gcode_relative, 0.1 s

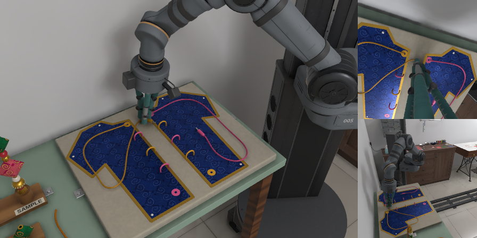R 25 -555 23, -9 -16 -98, -100 1 9, 12. Base. Camera 801 -478 715, -74 2 -67, 5 100 -2

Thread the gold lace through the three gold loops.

G91 G1 X-0.1 Y0.5 Z-0.3 A-0.2 B0.1 C-0.2 S8.1
